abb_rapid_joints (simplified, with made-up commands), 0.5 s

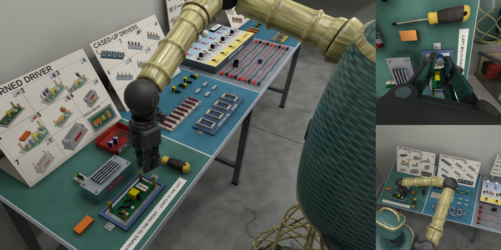R joints 102 11 71 108 -83 -71 25, 583 167 96, -1 0 -100, -93 37 1, 19. Torso joints 636. Base. Camera 197 647 726, 37 -69 -62, -87 -49 3
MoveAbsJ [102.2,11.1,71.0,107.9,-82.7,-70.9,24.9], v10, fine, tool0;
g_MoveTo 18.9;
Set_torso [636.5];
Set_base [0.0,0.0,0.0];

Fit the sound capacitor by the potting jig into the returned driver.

MoveAbsJ [98.9,-0.5,73.1,95.9,-82.0,-72.2,5.8], v300, fine, tool0;
g_MoveTo 13.0;
Set_torso [635.1];
Set_base [0.1,0.0,0.0];
